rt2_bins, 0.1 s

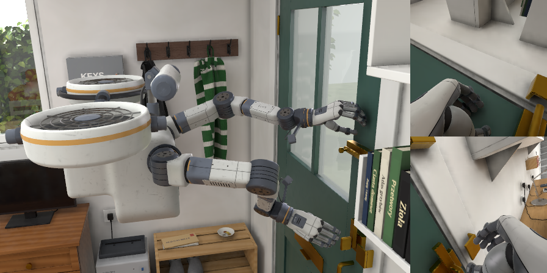R 560 -205 1175, 84 10 -53, 20 -97 14, 32, tips 15 23 124, 21 70 125, 4 70 125, -12 71 122, -27 73 109. L 657 -150 1493, 86 -27 -44, -21 59 -78, 32, tips 15 -24 124, 21 -70 125, 4 -71 125, -12 -66 120, -27 -73 109. Camera 2 -1208 1821, 16 95 -28, 98 -17 -4

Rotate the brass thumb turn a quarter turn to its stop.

0 132 132 121 132 123 119 170 128 128 128 128 128 128 128 128 128 128 128 128 128 128 128 128 128 128 128 128 128 169 128 128 128 128 128 128 128 128 128 128 127 128 128 128 128
